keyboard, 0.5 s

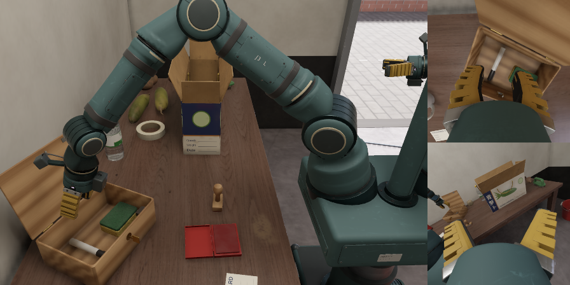R 532 408 1038, -93 16 34, 37 19 91, 87. L -317 580 613, -28 96 2, 16 3 99, 49. Camera 754, 0 55 83, 100 -1 0

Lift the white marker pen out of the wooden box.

L> d4 f70 s7 e14 l6 x9
